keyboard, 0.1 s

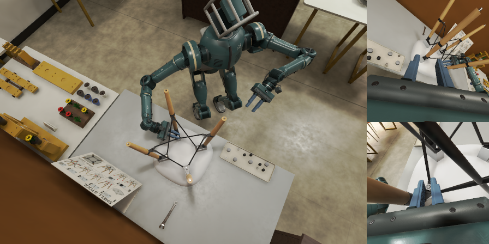R -106 1171 421, 84 51 -19, -22 1 -98, 14. L 300 949 492, -63 37 -68, -77 -45 46, 34. Base. Camera 2003, -5 91 40, 100 6 0

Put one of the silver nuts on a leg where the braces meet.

R> z13
